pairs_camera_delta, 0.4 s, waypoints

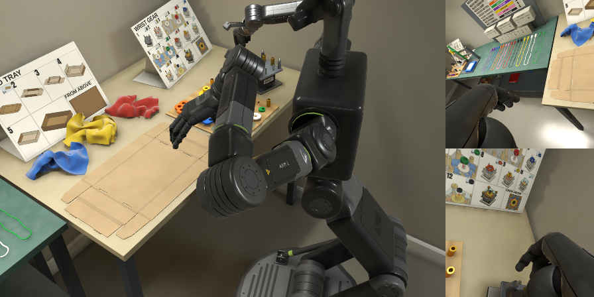R 72 -405 1888, 3 75 66, -34 -62 71, 14, tips 15 27 125, 15 67 126, 6 44 68, -10 41 61, -21 39 55. L -55 -29 1106, 3 77 63, 100 -7 4, 96, tips 15 12 123, 21 -106 124, 4 -106 125, -13 -107 122, -28 -104 102. Base. Camera 1069, -3 -77 -64

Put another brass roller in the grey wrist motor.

R: position x=-74 y=+67 z=+25 rotation rx=-1.6 ry=+0.3 rz=-0.1 grip=+1 thumb thumb_x=+0 thumb_y=+0 thumb_z=+0 index index_x=-1 index_y=+0 index_z=+0 middle middle_x=+0 middle_y=+0 middle_z=+6 ring ring_x=+0 ring_y=-1 ring_z=+5 little little_x=+0 little_y=+0 little_z=+3 | L: position x=-2 y=-1 z=+1 rotation rx=-0.1 ry=+0.1 rz=-0.1 | base forward=+0 left=+0 turn_left=+0.0
